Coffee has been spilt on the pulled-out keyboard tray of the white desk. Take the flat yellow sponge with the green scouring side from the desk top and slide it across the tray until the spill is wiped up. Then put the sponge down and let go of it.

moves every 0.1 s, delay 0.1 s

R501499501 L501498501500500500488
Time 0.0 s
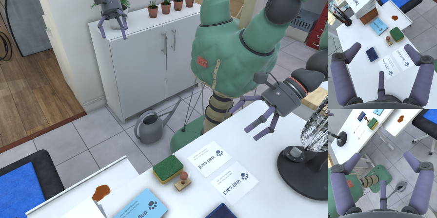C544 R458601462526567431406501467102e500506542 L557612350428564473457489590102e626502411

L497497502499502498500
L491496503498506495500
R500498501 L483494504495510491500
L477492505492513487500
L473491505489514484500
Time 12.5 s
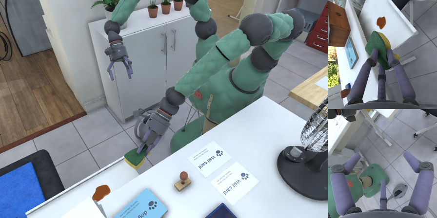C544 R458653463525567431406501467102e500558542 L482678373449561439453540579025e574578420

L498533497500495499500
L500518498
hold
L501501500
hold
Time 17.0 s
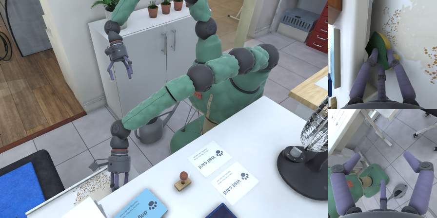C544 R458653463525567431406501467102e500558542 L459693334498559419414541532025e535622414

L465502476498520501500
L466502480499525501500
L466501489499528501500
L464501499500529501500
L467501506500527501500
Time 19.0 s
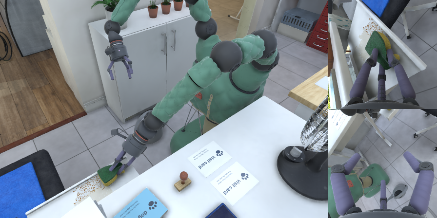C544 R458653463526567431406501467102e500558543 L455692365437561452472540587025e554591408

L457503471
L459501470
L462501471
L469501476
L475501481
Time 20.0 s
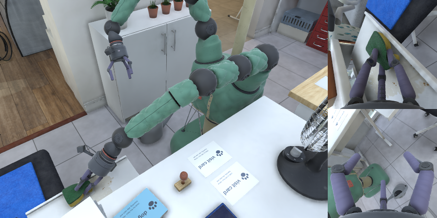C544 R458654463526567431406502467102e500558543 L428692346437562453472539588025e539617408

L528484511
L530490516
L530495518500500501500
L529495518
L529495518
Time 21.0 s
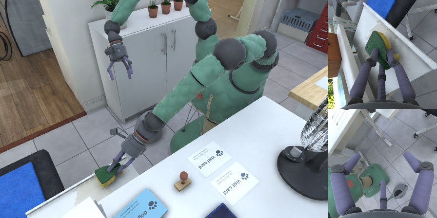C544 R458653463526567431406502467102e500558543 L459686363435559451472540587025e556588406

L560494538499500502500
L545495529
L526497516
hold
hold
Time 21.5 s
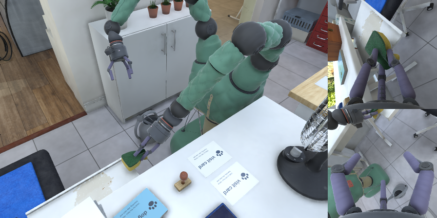C544 R458653463526567431406502467102e500558542 L480684377434557451471541587025e569577409

hold
hold
L494504495501498499500
L487510489501496498500
L477518481502494497500
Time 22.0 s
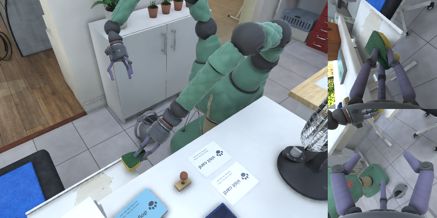C544 R458653463526567431406501467102e500558542 L479685376435558450470540586025e568577409

L471521476502492497500
L465518470502491498500
L462512467501490499500
L461505464500489500500
L463502462500487500500
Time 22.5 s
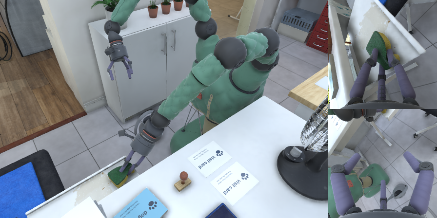C544 R458653463525567431406501467102e500558542 L464692363444561444460539583025e557588408

L472499456500483500500
L482496450500479500500
L492496446500478500500
L496497446500480500500
L493500451499486501500
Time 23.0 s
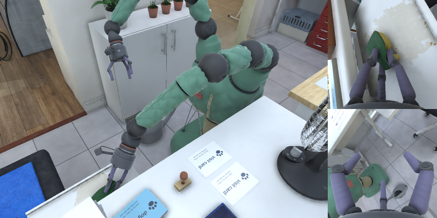C544 R458654463525567431406501467102e500558542 L454692342462562431439539569025e545601408

L487502457498493501500
L480503465497499501500
L476503472496503502500
L477503480496504502500
L481502487497505502500
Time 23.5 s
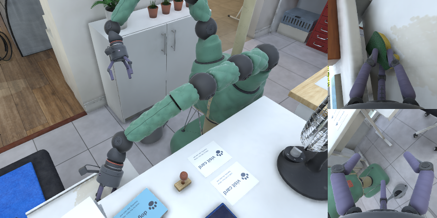C544 R458653463525567431406501467102e500558543 L445693325466559427434541563025e538626409

L488499500499506501500
L495496513500508500500
L500493525502510499500
L505490537503512499500
L509488545503514498500
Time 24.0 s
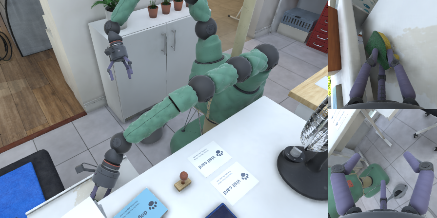C544 R458653463526567431406502467102e500558543 L442692330458559431442541571025e539619407

L517488551503515498500
L528492554502514499500e523441495
L538496556502513500500
L546499560501513500500
L549500563501513500500
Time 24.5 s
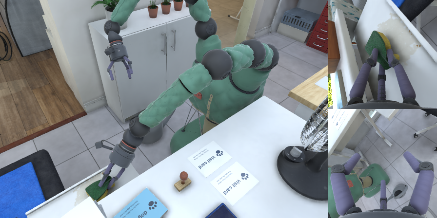C544 R458653463526567431406502467102e500558543 L451689351446561442457540581025e547597406

L544503561501513500500
L532506551500513500500
L504509526500510500500
L478510501500506500500
L461506481500503500500
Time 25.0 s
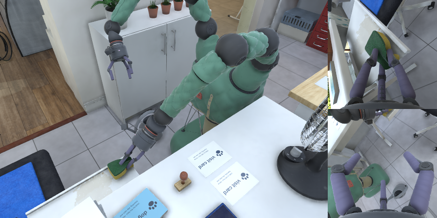C544 R458653463526567431406501467102e500558542 L464692372437561452473540588025e557585407

L455503472500502500500
L454501468
L453501466
L456500467
L461499469
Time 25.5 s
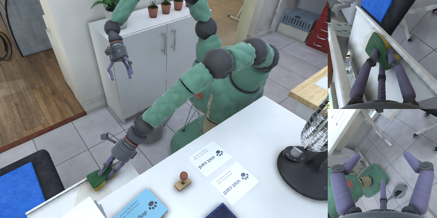C544 R458653463525567431406501467102e500558542 L444693359436562454475540588025e548597406

L483492481500499501500
L512484497
L538479512499498501500
L556480525499499502500e531451496
L565487535499499502500e534452499
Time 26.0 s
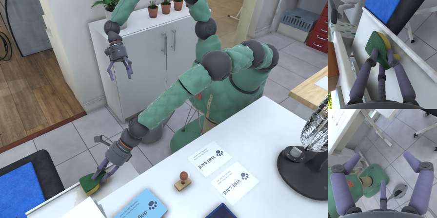C544 R458653463526567431406502467102e500558543 L445688356436561453473540588025e547598406

L571491541499500502500e536454500
L572491543498500502500
L565491539
L552493532499500501500
L532496519
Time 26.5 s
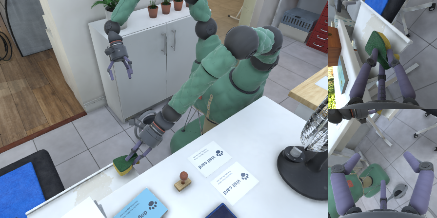C544 R458653463526567431406502467102e500558542 L474684373434558452472541587025e563578406

hold
hold
hold
hold
L504484500
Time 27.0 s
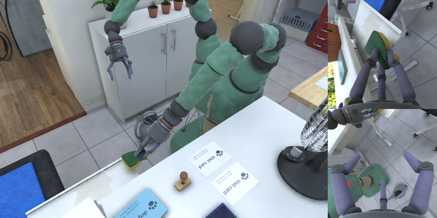C544 R458653463526567431406502467102e500558542 L479684377434558451472541587025e567575407

L508468499
L513447497501500499500
L518436495
L528435486502500498500
L539444476502500498500
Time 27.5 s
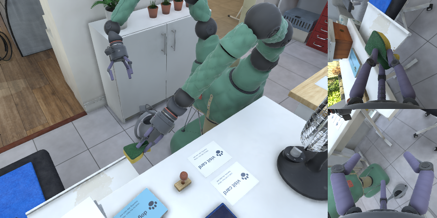C544 R458653463526567431406502467102e500558542 L485663375435559452472540587025e580560412

L550463464502500498500
L555483457502500498500
L551504458
L542518465501499498500
L527527478
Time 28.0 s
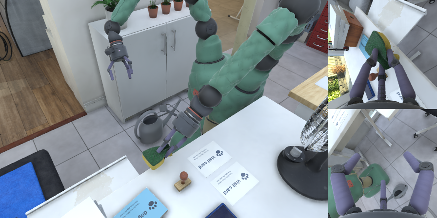C544 R458653463526567431406501467102e500558542 L505656360436562454474539588025e597553411

L514529489
L505526497
L502520500
L501511501
hold
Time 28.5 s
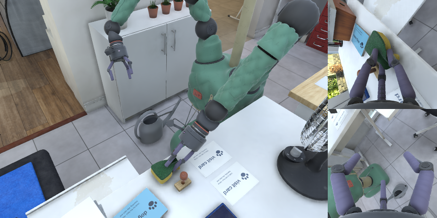C544 R458653463526567431406501467102e500558542 L510668355437563453473539588025e597559405

hold
hold
hold
hold
hold
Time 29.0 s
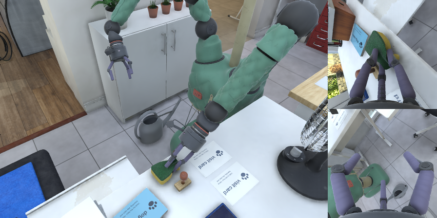C544 R458653463526567431406501467102e500558542 L510668355437562453473539588025e596560404

L500499501
hold
hold
hold
L501499500500500500540
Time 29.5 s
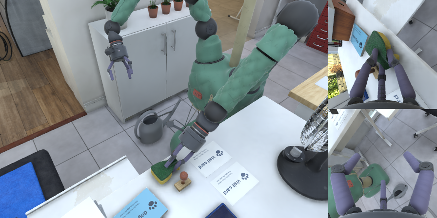C544 R458653463526567431406501467102e500558542 L510668355437563453473539588025e596560404

L501499500500500500540
L501499500500500500540
L501498501500500500540
L501499501500500500540
L501498501500500500534
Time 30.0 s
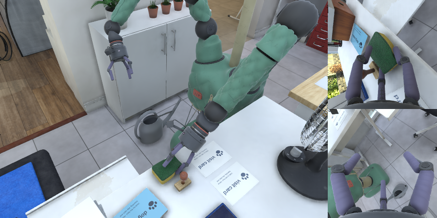C544 R458653463526567431406501467102e500558542 L510668355437563453473539588064e596560404

hold
L500498500
L501495501
L503491502
L507481506
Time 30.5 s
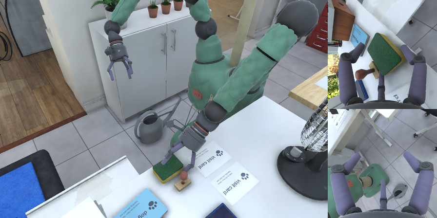C544 R458653463526567431406502467102e500558542 L510668356438563453473539588090e596560405

L512472510
L515463515
L517458519
L516459519
L514466516
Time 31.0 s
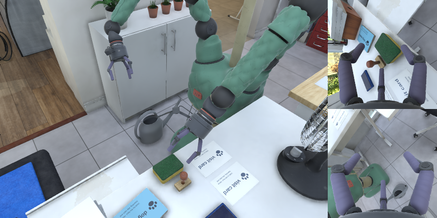C544 R458653463526567431406502467102e500558542 L515654361438562453473539588089e605552412

L510477511
L505488506
hold
hold
hold
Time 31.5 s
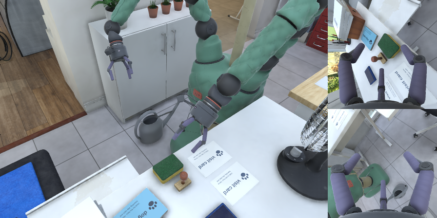C544 R458653463526567431406502467102e500558542 L518647365438563453473539588089e612546419

hold
hold
hold
hold
hold
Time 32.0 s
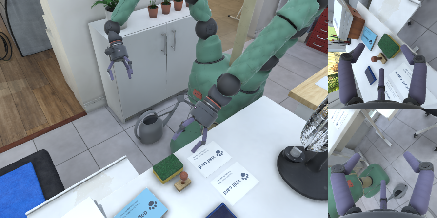C544 R458653463526567431406501467102e500558542 L518647365438563453473539588089e612546419

hold
hold
hold
hold
hold
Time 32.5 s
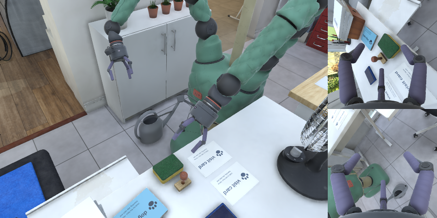C544 R458653463526567431406501467102e500558542 L518647365438563453473539588089e612546419

hold
hold
hold
hold
hold
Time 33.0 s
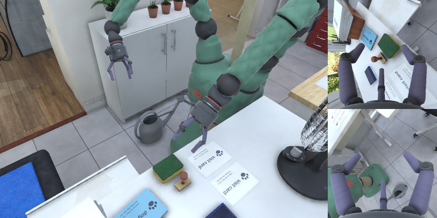C544 R458653463526567431406501467102e500558542 L518647365438563453473539588089e612546419

done
